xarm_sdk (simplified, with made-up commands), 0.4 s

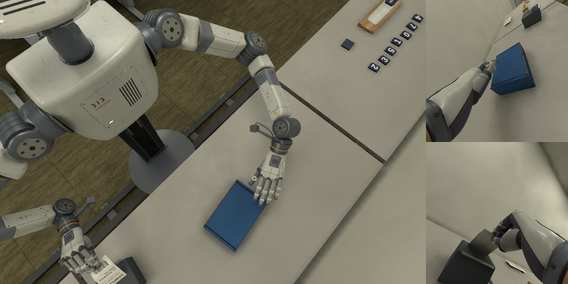R 345 -402 147, 90 -11 -43, 43 -5 90, 0, tips 15 41 123, 21 52 125, 4 53 124, -12 49 121, -27 50 109. L 548 194 96, 11 -22 -97, -42 87 -25, 30, tips 56 -104 74, 27 -143 96, 4 -154 102, -18 -145 97, -40 -123 85. Base. Camera 550 -53 1013, -24 23 -94, 72 70 -2
right.set_servo_cartesian([345.1, -401.9, 147.4, 115.4, 0.1, 83.1])
right.set_gripper_position(0)
right.move_thumb(15.1, 41.1, 123.5)
right.move_index(20.6, 52.2, 125.4)
right.move_middle(3.8, 52.8, 124.4)
right.move_ring(-12.0, 49.1, 121.3)
right.move_little(-27.2, 49.5, 109.4)
left.set_servo_cartesian([548.4, 194.0, 96.4, -165.7, 0.1, -154.0])
left.set_gripper_position(262)
left.move_thumb(55.6, -104.0, 74.3)
left.move_index(26.7, -143.3, 96.3)
left.move_middle(4.3, -153.7, 101.6)
left.move_ring(-17.7, -144.9, 97.3)
left.move_little(-39.6, -122.5, 85.4)
base.move(0.0, 0.0, 0.0)

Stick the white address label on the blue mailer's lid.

right.set_servo_cartesian([370.2, -342.5, 168.3, 115.0, 0.1, 85.4])
right.move_thumb(16.1, 50.7, 119.9)
right.move_index(20.2, 46.0, 123.1)
right.move_middle(3.9, 50.6, 123.4)
right.move_ring(-12.5, 48.9, 121.1)
right.move_little(-27.1, 49.5, 109.4)
left.set_servo_cartesian([548.2, 194.1, 96.7, -165.7, 0.1, -154.0])
left.set_gripper_position(264)
left.move_thumb(55.6, -103.5, 74.9)
left.move_index(26.7, -143.6, 96.1)
left.move_ring(-18.0, -144.5, 97.5)
left.move_little(-39.6, -122.6, 85.3)
base.move(0.0, 0.2, 0.0)
